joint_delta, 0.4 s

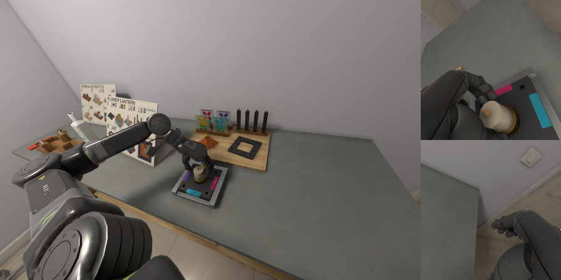R joints 131 34 -62 104 91 -115 68, 417 -128 402, 0 0 -100, 100 0 0, 96, tips 15 -12 123, 21 106 124, 4 106 125, -13 107 122, -28 104 102. L joints 120 105 -105 123 114 -69 -43, 324 366 80, -3 -2 -100, -52 86 0, 50, tips 15 -14 124, 24 -80 126, 6 -79 125, -10 -40 66, -21 -39 59. Torso joints 179. Base. Head 44 31. Camera 142 64 493, 52 59 -62, 69 -72 -12

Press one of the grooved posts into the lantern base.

Rt500500500 L515488551494525453531499t500500500i500500500m500500500r500500500l501500500 B500500500
